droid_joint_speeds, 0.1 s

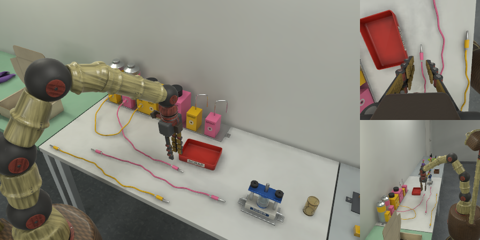R joints 23 7 22 96 -5 53 75, 532 -233 96, 2 -8 -100, -100 9 -3, 33. Torso joints 46. Base. Camera -202 -669 954, 68 38 -63, 48 -88 0

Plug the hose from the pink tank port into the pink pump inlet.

[0.00, 0.01, 0.01, 0.00, -0.01, 0.00, 0.03, 0.75, 0.000, 0.000, 0.000, 0.00]
